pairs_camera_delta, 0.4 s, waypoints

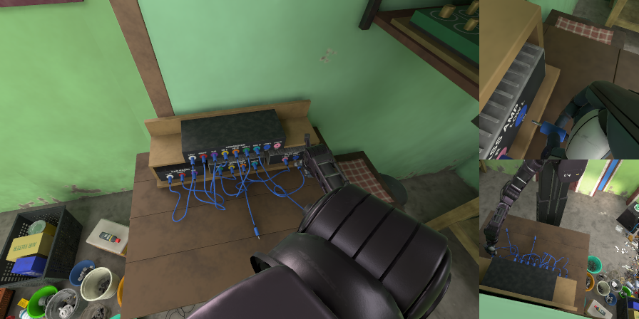R 233 31 852, -50 20 85, 86 20 46, 3, tips 17 27 90, 16 46 92, 5 38 53, -8 36 47, -18 35 43. Base. Head -41 54. Camera 744, 0 -59 -81

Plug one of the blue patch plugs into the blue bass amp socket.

position x=-1 y=-3 z=+8 rotation rx=+8.6 ry=-1.0 rz=+0.6 grip=-3 thumb thumb_x=+1 thumb_y=+7 thumb_z=-3 index index_x=+1 index_y=-6 index_z=-3 middle middle_x=+0 middle_y=+0 middle_z=+0 ring ring_x=+0 ring_y=+0 ring_z=+0 little little_x=+0 little_y=+0 little_z=+0 | head pan=+0.1 tilt=+0.0
